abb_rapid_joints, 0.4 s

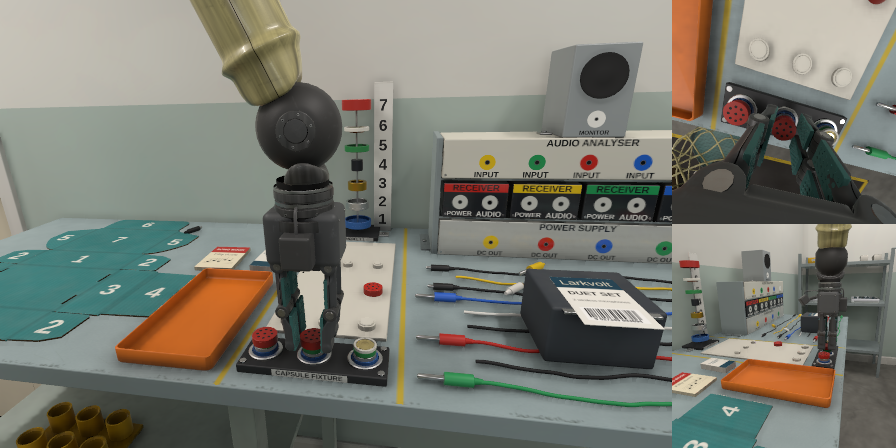R joints 137 8 -43 133 -110 24 100, 408 -536 53, -1 -1 -100, -45 -89 1, 28. Torso joints 615. Base. Camera 5 -450 316, 91 -27 -31, -29 -96 -3
MoveAbsJ [136.7,8.3,-43.3,133.0,-109.7,24.0,100.0], vmax, fine, tool0;
g_MoveTo 28.3;
Set_torso [615.0];
Set_base [0.0,0.0,0.0];

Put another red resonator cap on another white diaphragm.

MoveAbsJ [136.5,8.8,-43.0,132.8,-109.3,23.6,99.5], vmax, fine, tool0;
g_MoveTo 26.0;
Set_base [0.2,0.0,0.0];
